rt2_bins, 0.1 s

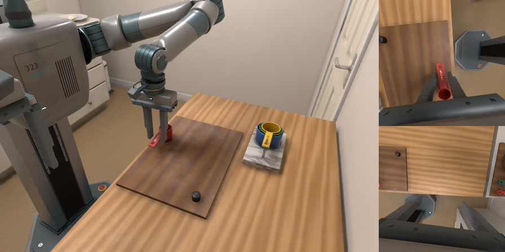R 467 -332 255, 0 0 -100, 0 -100 0, 128. L 440 88 67, 0 0 -100, -99 -14 0, 38. Camera 841 -433 568, -39 72 -58, 88 48 1

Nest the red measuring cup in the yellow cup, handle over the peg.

0 128 128 128 128 128 128 0 128 129 128 128 128 128 255
